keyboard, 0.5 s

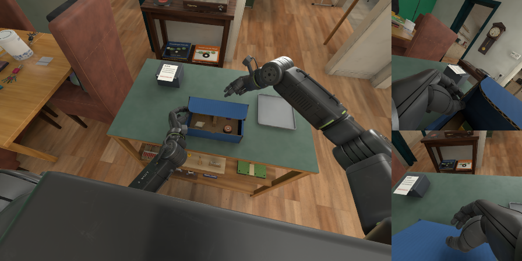R 124 473 439, -71 69 -16, 23 44 87, 22, tips 13 22 105, 20 57 105, 5 57 105, -8 33 55, -18 33 50. L -33 509 380, 62 27 74, 76 0 -65, 1, tips 12 -32 105, 20 -46 105, 5 -45 105, -8 -35 49, -18 -34 44. Base. Camera 630, 0 87 50, 100 0 0

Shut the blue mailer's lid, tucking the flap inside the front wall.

R> a22 f9 s7 k1 q2 L> x1
